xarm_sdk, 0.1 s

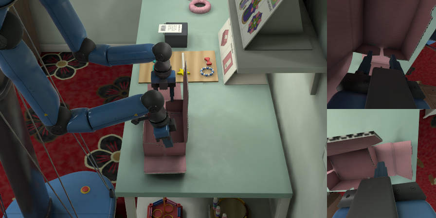R 529 -164 105, 20 10 -97, 2 -100 -10, 0. L 505 116 83, 1 -1 -100, -100 -3 -1, 51. Base. Camera 580 -1297 1279, -4 75 -66, 100 3 -3
right.set_servo_cartesian([529.0, -163.7, 105.5, -174.3, -11.7, -0.2])
right.set_gripper_position(0)
left.set_servo_cartesian([505.2, 115.8, 82.6, -179.7, -0.3, -88.2])
left.set_gripper_position(464)
base.move(0.0, 0.0, 0.0)

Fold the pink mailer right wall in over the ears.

right.set_servo_cartesian([522.2, -217.2, 102.9, -164.9, -5.0, 0.7])
left.set_servo_cartesian([502.7, 116.7, 74.0, -179.9, -0.2, -88.2])
left.set_gripper_position(468)
base.move(0.1, 0.0, 0.0)
